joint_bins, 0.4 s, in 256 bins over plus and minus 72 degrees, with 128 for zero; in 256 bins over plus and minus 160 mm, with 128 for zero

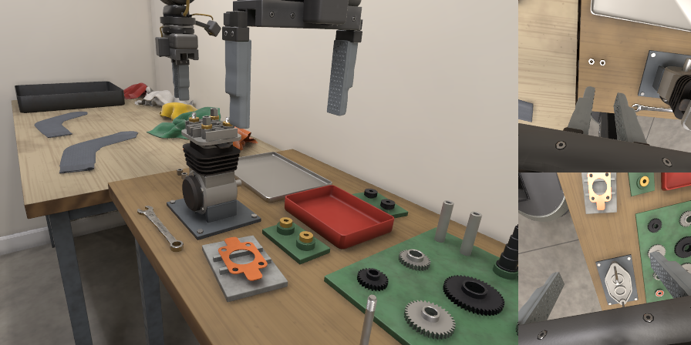R joints 132 40 -128 124 -66 21 -106, 442 -298 267, 0 0 -100, 100 6 0, 110. L joints 119 21 -124 114 -59 16 -4, 485 179 202, 0 0 -100, -5 -100 0, 26. Torso joints 767. Base. Camera 235 -590 339, 47 80 -37, 87 -49 3

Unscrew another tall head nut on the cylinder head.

128 128 128 128 128 128 128 255 135 112 129 120 134 140 53 60 127 128 128 128
